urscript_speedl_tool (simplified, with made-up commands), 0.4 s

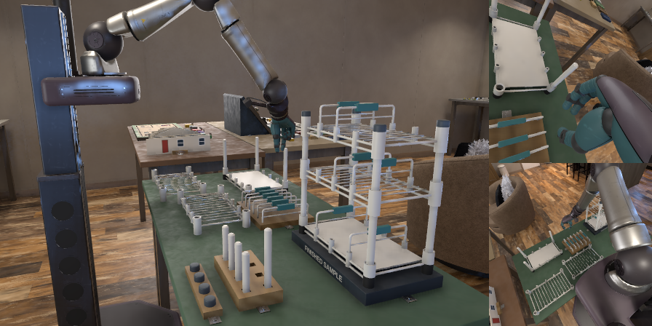R 119 260 1322, 0 100 2, 33 -2 94, 27, tips 15 25 124, 24 68 125, 6 68 125, -10 40 65, -21 39 59. Base. Camera 481, 0 23 97, 100 1 0

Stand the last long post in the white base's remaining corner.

speedl(in_tool([-0.034, -0.237, 0.003, 0.01, -0.02, 0.45]), a=5)
rq_move(182)
set_thumb([0.000, 0.000, 0.000])
set_index([0.000, 0.000, 0.000])
set_middle([0.000, 0.000, 0.000])
set_ring([0.000, 0.000, 0.000])
set_little([0.000, 0.000, 0.000])
set_base([0.000, 0.000, 0.000])
